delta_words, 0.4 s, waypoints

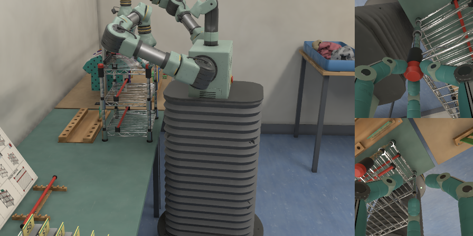R -274 398 2362, 0 100 0, 91 0 42, 36, tips 0 -26 147, 22 13 147, -23 13 147. L -132 469 1934, 8 100 3, -100 8 6, 19, tips 0 17 144, 15 -10 144, -16 -9 145. Base. Camera 850, 0 35 94, 100 0 0

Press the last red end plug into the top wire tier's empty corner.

R near 1 cw 1 close 1t500501499i500500500m500500500 L down 13 near 1 tipaway 0 open 10t500468477i462523464m539522463 B500500500
